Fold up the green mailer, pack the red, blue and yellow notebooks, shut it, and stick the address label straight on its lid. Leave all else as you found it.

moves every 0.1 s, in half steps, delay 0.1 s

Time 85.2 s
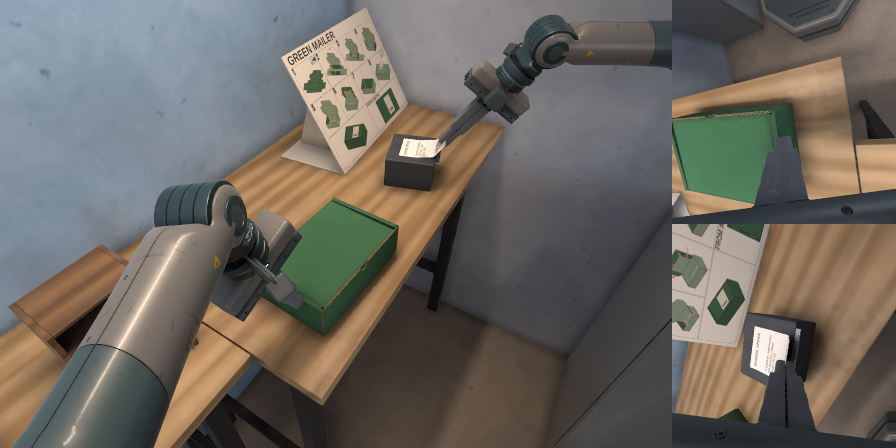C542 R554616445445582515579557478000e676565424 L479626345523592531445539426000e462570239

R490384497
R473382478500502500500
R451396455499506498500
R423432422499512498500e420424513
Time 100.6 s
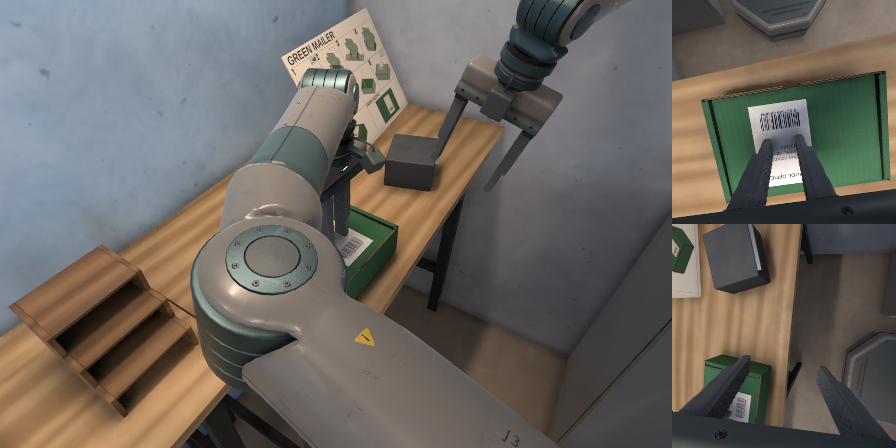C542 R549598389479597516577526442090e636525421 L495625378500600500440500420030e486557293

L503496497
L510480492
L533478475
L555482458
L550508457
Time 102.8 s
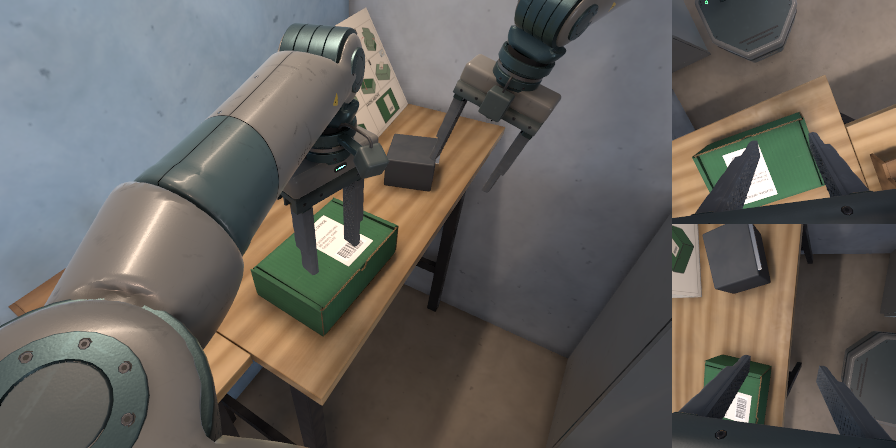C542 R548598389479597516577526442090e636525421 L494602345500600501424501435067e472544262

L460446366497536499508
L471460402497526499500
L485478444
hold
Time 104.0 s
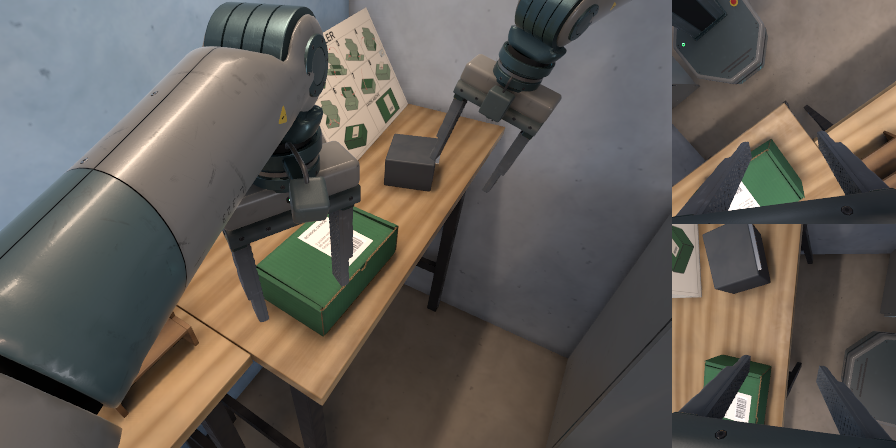C542 R548598389479597516577526442090e636525421 L486592321500600500412500453090e467540240

hold
hold
hold
hold
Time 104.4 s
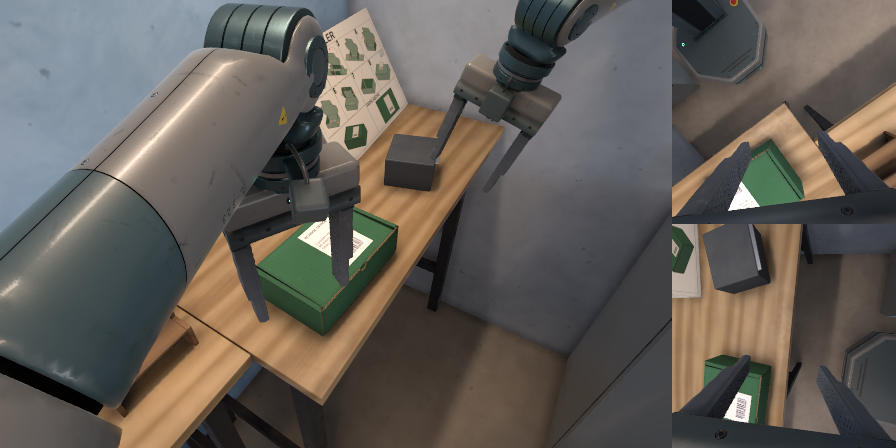C542 R548598389479597516577526442090e636525421 L486592321500600500412500453090e467541240

hold
hold
hold
hold
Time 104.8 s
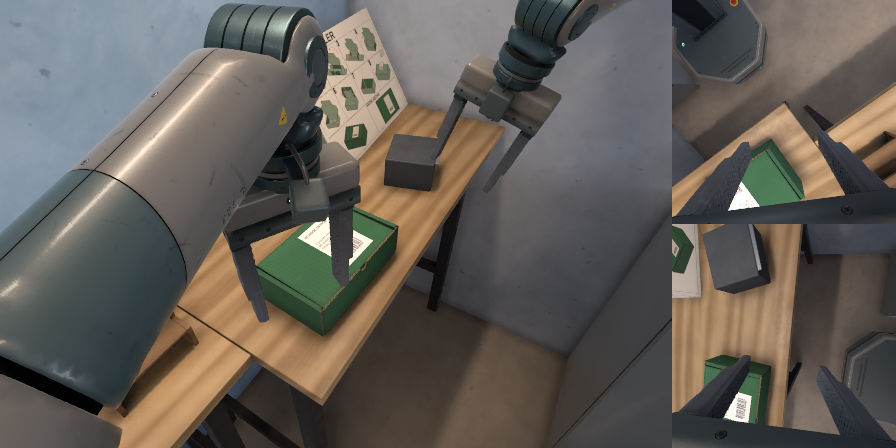C542 R548598389479597516577526442090e636525421 L486592321500600500412500453090e467541240

done
